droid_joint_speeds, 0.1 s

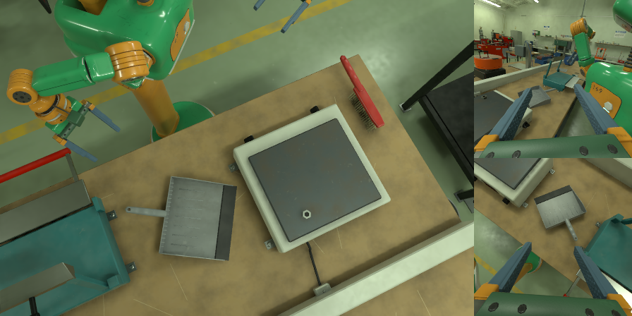R joints 153 11 42 110 -137 -104 49, 88 -372 1200, 42 -7 -90, -24 -97 -4, 80. L joints 85 46 -66 61 -16 95 -61, 366 83 1235, -30 -95 -7, -93 28 23, 80. Torso joints 849. Camera 485 -509 2048, -9 24 -97, 94 34 0

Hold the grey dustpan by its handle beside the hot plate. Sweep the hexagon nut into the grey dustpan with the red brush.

[0.00, 0.01, 0.04, 0.14, 0.00, 0.13, -0.07, 0.00, -0.08, 0.01, 0.00, 0.00, -0.03, 0.01, -0.08, 0.00, -0.089]
